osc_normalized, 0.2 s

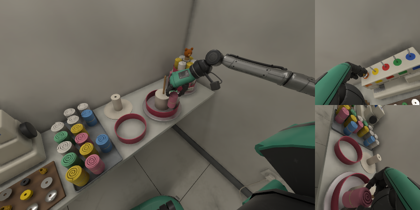R 485 -296 148, 24 -5 -97, 30 95 3, 23, tips 16 20 124, 15 73 125, 6 43 69, -10 41 61, -21 40 56. L 352 418 340, 1 0 -100, -86 -51 -1, 96, tips 15 12 123, 21 -106 124, 4 -106 125, -13 -107 122, -28 -104 102. Base. Head -24 39. Camera 134 -35 512, 62 -32 -72, -40 -91 5

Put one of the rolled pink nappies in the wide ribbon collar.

[0.004, -0.002, -0.098, 0.000, 0.000, 0.000, 0.82, 0.000, 0.000, 0.000, 0.000, 0.000, 0.000, 0.000, 0.000, 0.000, 0.000, 0.000, 0.000, 0.000, 0.000, 0.000, 0.000, 0.000, 0.000, 0.000, 0.000, 0.000, -1.00, 0.000, 0.000, 0.000, 0.000, 0.000, 0.000, 0.000, 0.000, 0.000, 0.000, 0.000, 0.000, 0.000, 0.000, 0.000, 0.000, 0.000, 0.000, 0.000, 0.000]
